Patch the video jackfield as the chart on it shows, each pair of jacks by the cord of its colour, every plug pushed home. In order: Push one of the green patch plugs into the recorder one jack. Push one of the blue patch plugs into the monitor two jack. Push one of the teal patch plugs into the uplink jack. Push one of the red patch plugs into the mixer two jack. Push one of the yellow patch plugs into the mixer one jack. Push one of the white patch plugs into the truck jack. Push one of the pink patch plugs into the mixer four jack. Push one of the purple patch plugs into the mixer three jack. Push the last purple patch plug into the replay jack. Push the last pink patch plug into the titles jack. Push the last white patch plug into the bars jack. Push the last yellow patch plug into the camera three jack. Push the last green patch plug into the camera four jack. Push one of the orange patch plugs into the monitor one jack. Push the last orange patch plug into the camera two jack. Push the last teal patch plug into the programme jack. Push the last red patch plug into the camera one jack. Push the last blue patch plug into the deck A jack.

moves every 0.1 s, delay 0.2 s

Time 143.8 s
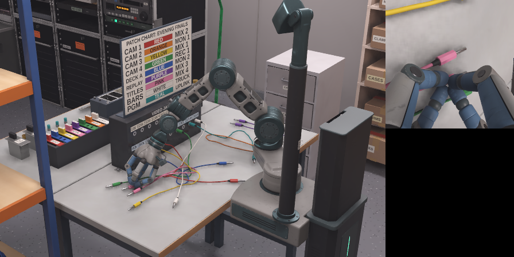C525 R444784730449581470415458531004t500485655i509500653m500508653r485500655e528682751

hold
R501498500
R501493500
R500484500t500518490i480500486m500480486r527500482
R499475500500501500500t500512494i487500492m500488492r519500489
R500466500t500508497i494500497m500494497r513500494
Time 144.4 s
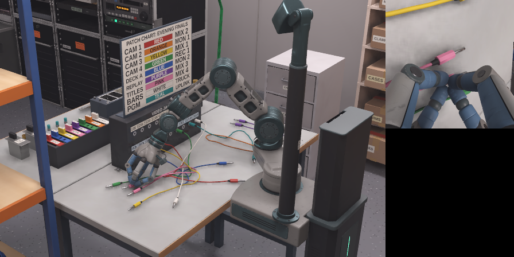C525 R445780730449581470415458531004t500485655i509500653m500508653r485500655e530680751

R501458500500502500500
R506454506500506500500t500509495i492500495m500492495r515500492
R512456513500510499500t500511494i488500493m500488493r518500490
R521470522500514499500t500514492i485500490m500485490r521500487
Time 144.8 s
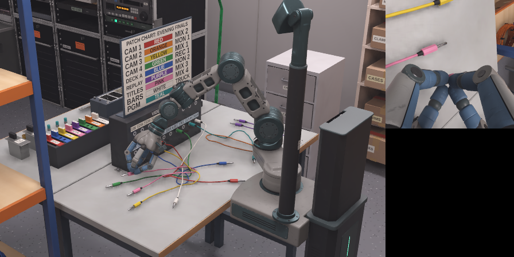C525 R445765731448581472416458535006t500485656i510500654m500510654r485500656e539673749

R528486530500517499500t500516491i482500488m500482488r524500484
R532495534500519499500t500518489i479500485m500479485r527500481
R533498535501519499500t500520488i477500483m500477483r530500479
R532500534501519499500
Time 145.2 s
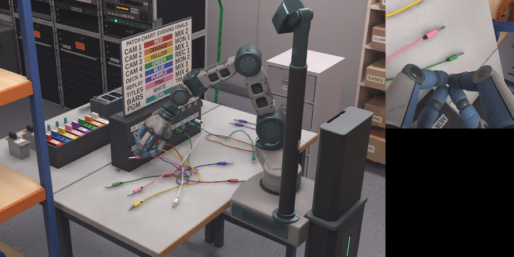C525 R456756743444581485426459554005t500485656i509500653m500509653r485500656e555667749

R532500534500519499500
R532501534500519499500
R532500535500519499500
R531500535500519499500
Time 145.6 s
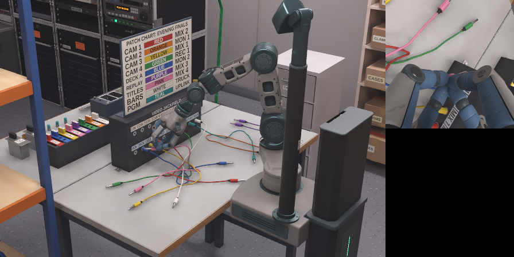C525 R470756758443582501444459572004t500485656i509500653m500508653r485500656e568665748

R532501535500520499500
R532502534500520499500t500518489i480500486m500480486r527500481
R531503534500519499500t500516491i483500489m500483489r524500484
R531505534500519498500t500518489i480500486m500480486r527500481
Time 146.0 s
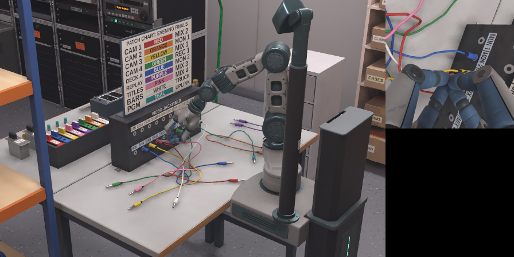C525 R483756774446582517466460585004t500485656i509500653m500508653r485500656e578664747

R530508535500519498500t500513493i487500492m500487492r520500488
R523512535500518499500t500509496i492500496m500492496r515500492
R514515534500515500500t500508496i494500497m500494497r513500493e490503509
R500517529500509500500t500509495i492500495m500492495r515500492
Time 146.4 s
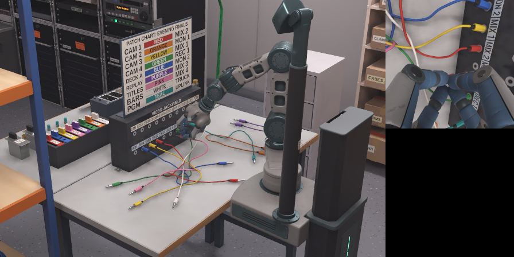C525 R496761791455583532493461592005t500485656i510500653m500509653r485500656e580664747

R490516522500504500500t500511494i488500493m500488493r518500490
R484512514t500514492i484500490m500485490r521500487
R488508508t500516491i482500488m500482488r524500484
R495503504501500500500t500518489i479500485m500479485r527500481
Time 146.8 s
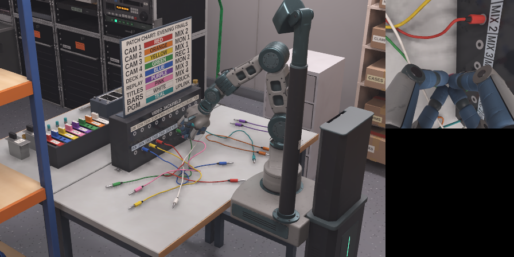C525 R493767799457584534498462592005t500485656i510500653m500509653r485500656e571666753

Rt500513493i486500491m500486491r521500487
Rt500508496i494500496m500494496r513500493
R500500499
hold
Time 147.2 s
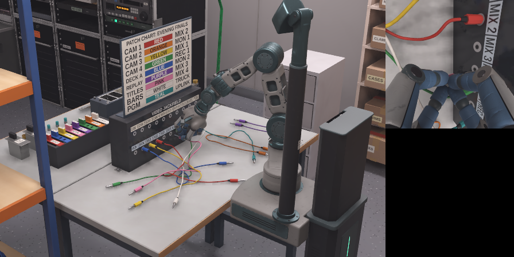C525 R492767800457583534498461592006t500485656i510500653m500510653r485500656e569667753

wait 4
R496500502500502500500
R493500504500504500500
R492501505
R493500505500501500500
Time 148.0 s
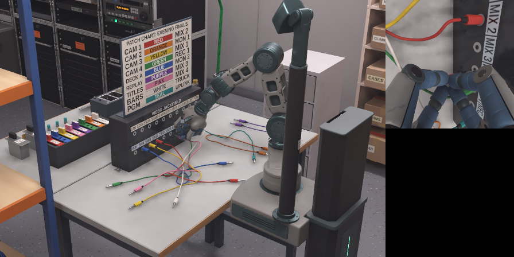C525 R490767801458584536501461592006t500485656i510500653m500510653r485500656e568667753

R495499504
R495499504
R496500503
R496501503
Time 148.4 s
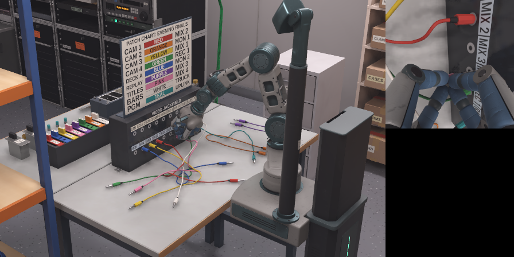C525 R488767802458584536501461592006t500485656i510500653m500510653r485500656e565668754

R497500502
R498500502
R499500501
hold
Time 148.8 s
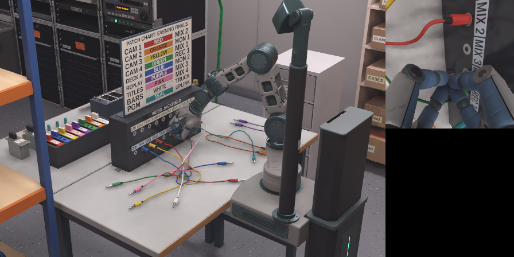C525 R486768803458584536501461592006t500485656i510500653m500510653r485500656e564668755

hold
hold
R498500502
R496500503
R496500503
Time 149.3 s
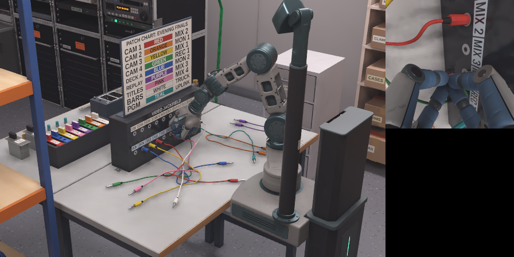C525 R486768804458584536501461592006t500485656i510500653m500510653r485500656e563668755

R495499504501501502500t500509495i491500495m500491495r515500492
R494500505502501503500t500511494i488500493m500488493r518500489
R494500505503500503500t500514493i485500491m500485491r521500487
R493500505503500504500t500516491i482500488m500482488r524500484
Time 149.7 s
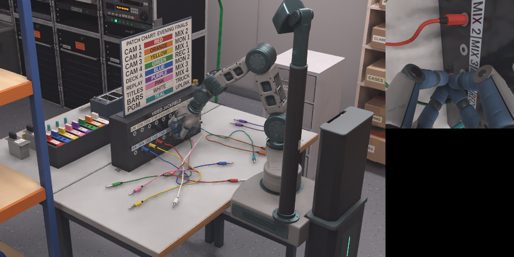C525 R485767805458583537502461592006t500485656i510500653m500510653r485500656e562669756

R493500505504500505500t500518490i479500486m500479486r527500482
R492500506504500505500t500520488i476500484m500477483r530500479
R491500507503500504500
R489499508
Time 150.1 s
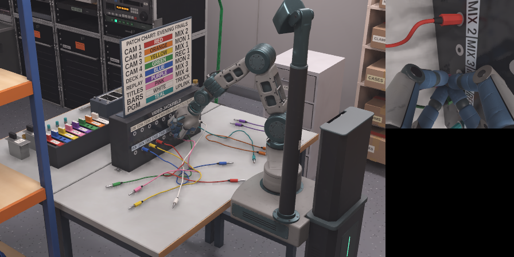C525 R484768805454580539504458590005t500485656i509500653m500508653r485500656e562669756

R491501507
R490501508500500500500
R489501509
R489501509500500500500
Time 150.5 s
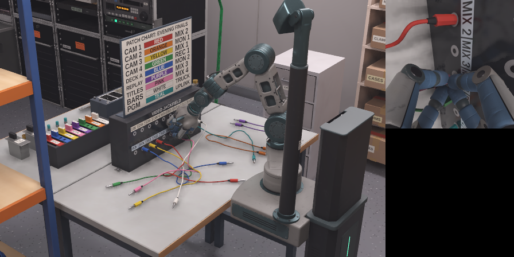C525 R483767806454579540504457590005t500485656i509500653m500508653r485500656e561669756

R491501507501500501500
R492501506
hold
hold
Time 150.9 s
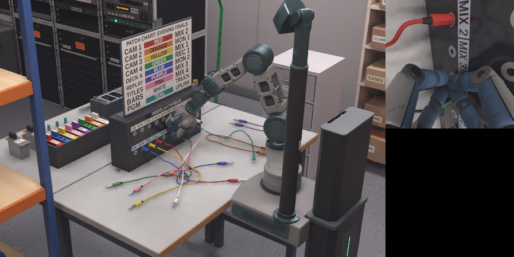C525 R481767807455581539503458591005t500485656i509500653m500508653r485500656e560670757

hold
R495501504502500503500
R495502504504500506500
R494502504505500507500
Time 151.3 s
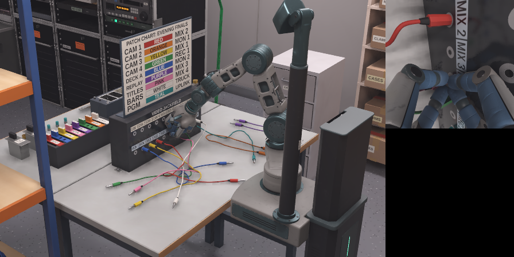C525 R481767808455580539504458591005t500485656i509500653m500508653r485500656e560670757

R493501505505500506500
R493501505504500505500
R492502506503500504500
R492501506502500503500
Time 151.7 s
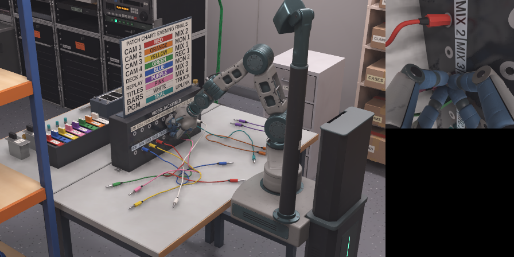C525 R481767808449574543507453588005t500485656i509500653m500509653r485500656e560670756

hold
R498501501500500500500
hold
hold
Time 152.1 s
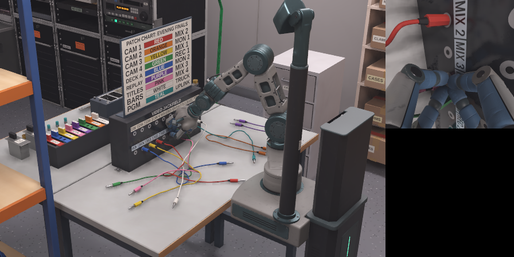C525 R481767808449574544507453588005t500485656i509500653m500509653r485500656e561669756

hold
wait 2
R499500500500500500500
hold
hold
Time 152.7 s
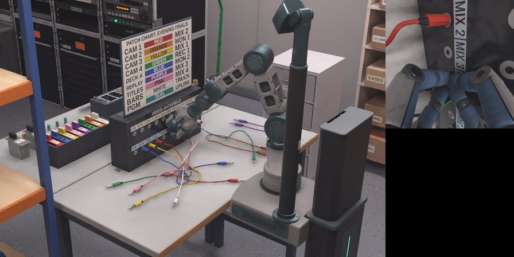C525 R481767808449574544507453588005t500485656i509500653m500509653r485500656e561669756

hold
Rt500519489i479500485m500479485r528500481
R499501500t500511494i490500493m500489493r517500489
R498501500501500501500t500499499i506500501m500505501r501500498
Rt500493501i515500504m500514504r492500501
Rt500492502i515500505m500514504r491500502
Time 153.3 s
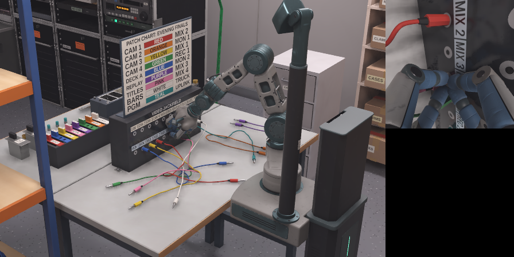C525 R481767808448573544507452588006t500484656i509500653m500510653r485500656e561669756

R498502501t500491503i515500506m500513505r490500503
R497499502t500494502i515500506m500513505r491500503
R497494502t500499500i516500506m500513505
R499487501t500502500i517500507m500514506r499500501
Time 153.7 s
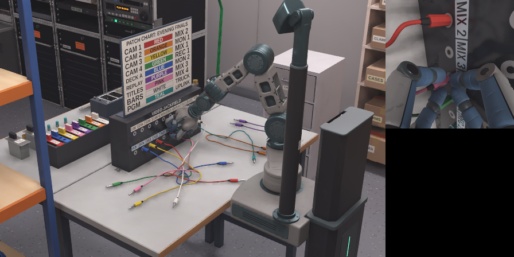C525 R481767807448573544507452588019t500476658i514500653m500515654r477500657e561669756

R503480498i518500507m500514506r502500500
R510477493i516500507m500513505r503500499
R519477486i514500505m500510504
R527476481m500501500
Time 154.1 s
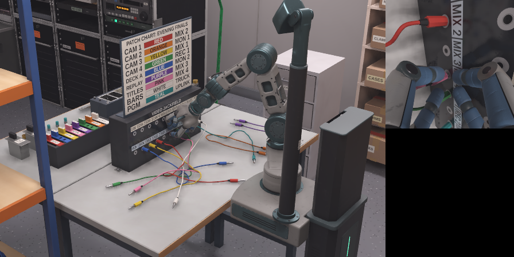C525 R483760805448573544507452588030t500477658i526500659m500526659r476500658e567667753

R526471483499499499500i495500498m500495498
R522472487499498498500i490500497m500493498
R521482490499498497500m500494498
R521493491498498497500i494500498
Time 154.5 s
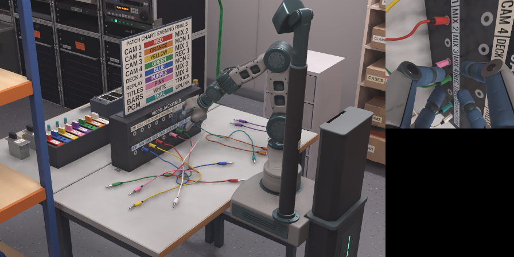C525 R492750799448573543506452588031t500477658i531500660m500527659r477500657e584664747

R517499493498498498500
R511500495499498499500
hold
hold
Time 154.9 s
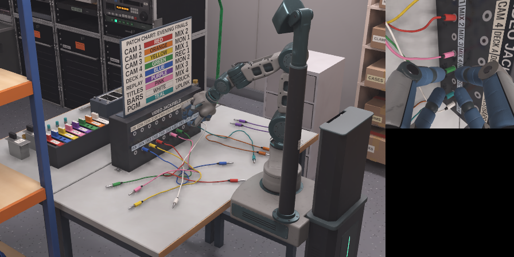C525 R500747795448576540502454589026t500477658i523500658m500523658r477500657e592664744

hold
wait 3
R501500501
hold
hold
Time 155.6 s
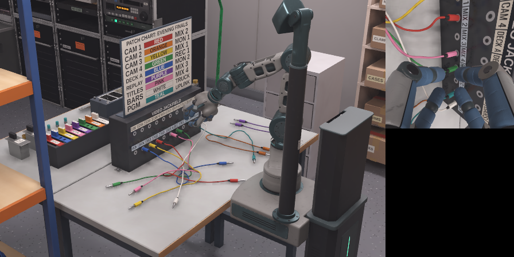C525 R501747795448576540501454589026t500477658i523500658m500523658r477500657e593664744

hold
R497503501501500501500
R493506503503500503500
R489510506505500506500
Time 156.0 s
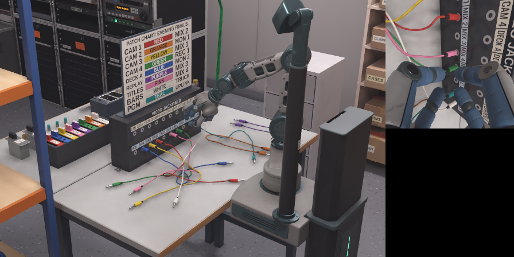C525 R501747796448576540501454589026t500477658i523500658m500523658r477500657e592664744

R485514508506500508500
R481518511507500510500
R478522512509500511500e464507513
R481521511508501509500e465512512
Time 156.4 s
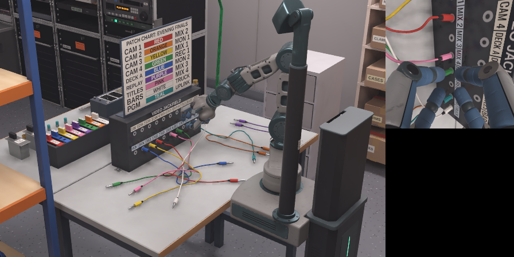C525 R495752798442568545506448585026t500477658i523500658m500523658r477500657e583664747

R486519507506500507500e470513509
R489515505503500505500e478509507
R493513504
R496511504501500501500
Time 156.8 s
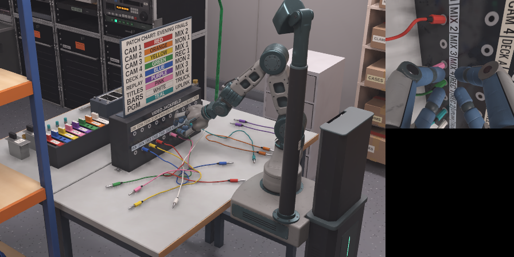C525 R487760803435556551512441580026t500477658i523500658m500523658r477500657e570669751

R494513505
R494512505
R496509504
R497506502
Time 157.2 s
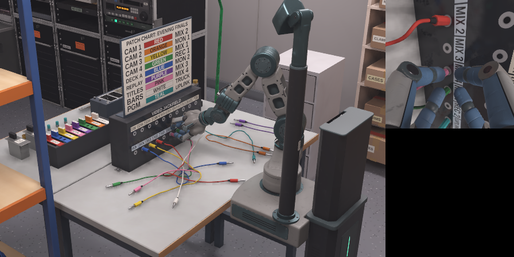C525 R485766805434554552513441579026t500477658i523500658m500523658r477500657e564672753

R498504501
R499502501
hold
hold
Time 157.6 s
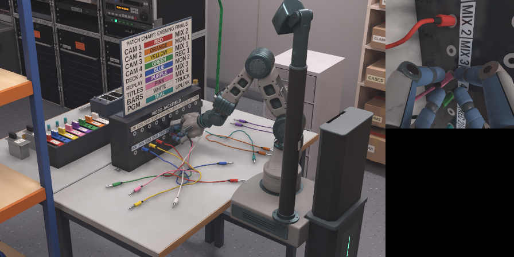C525 R484768806434554552514441579026t500477658i523500658m500523658r477500657e562673754

Rt500501500i494500500m500495500r505500500
hold
Rm500495500r505500500
Rt500502499i499500499m500499499r501500499
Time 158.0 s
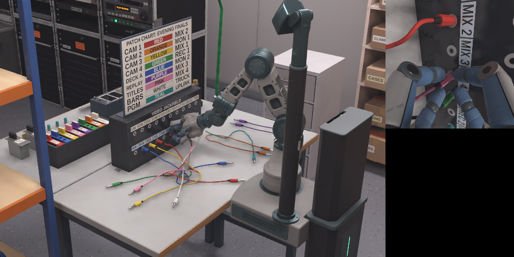C525 R484768806434554552514441579022t500478658i519500658m500519658r479500658e562673754

Rt500511495i487500493m500487493r514500493
Rt500519490i475500484m500476485r526500484
Rt500523486i469500478m500469478r534500477
Rt500522487i476500483m500476483
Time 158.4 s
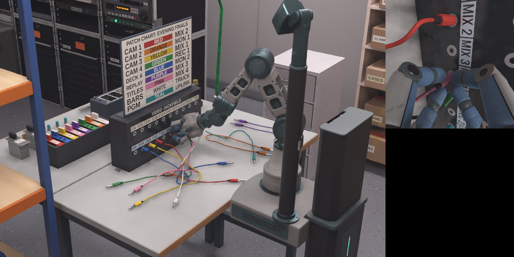C525 R484768806434554552513441579011t500480657i510500653m500510653r481500657e562673754

Rt500521488r532500479
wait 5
R498499501
R497499502
R496499504
R494499505
